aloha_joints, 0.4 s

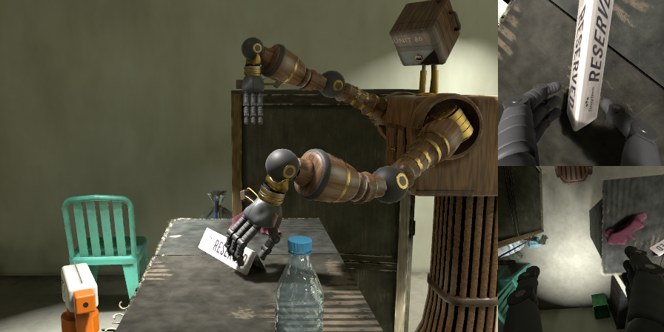R joints 108 -23 9 8 -115 -64, 666 40 1307, 0 0 -100, 0 100 0, 126, tips 0 -75 145, 23 74 147, 0 74 147, -23 74 147. L joints 55 39 48 37 -94 10, 684 597 1017, 32 -12 -94, -79 -58 -20, 62, tips 0 40 144, 23 -39 146, 0 -39 146, -23 -39 146. Torso joints 777. Camera 694 1699 1413, -1 -99 -16, -100 1 -1
[0.967, 0.686, 0.831, 0.640, -1.642, 0.182, 0.49, 0.000, 0.040, 0.144, 0.023, -0.039, 0.146, 0.000, -0.039, 0.146, -0.023, -0.039, 0.146, 1.889, -0.407, 0.151, 0.137, -2.012, -1.125, 1.00, 0.000, -0.075, 0.145, 0.023, 0.074, 0.147, 0.000, 0.074, 0.147, -0.023, 0.074, 0.147, 0.777]

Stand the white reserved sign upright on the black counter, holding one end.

[0.968, 0.685, 0.831, 0.639, -1.642, 0.181, 0.41, 0.000, 0.035, 0.144, 0.023, -0.034, 0.146, 0.000, -0.034, 0.146, -0.023, -0.034, 0.146, 1.910, -0.406, 0.112, 0.144, -1.993, -1.127, 1.00, 0.000, -0.075, 0.145, 0.023, 0.074, 0.147, 0.000, 0.074, 0.147, -0.023, 0.074, 0.147, 0.777]
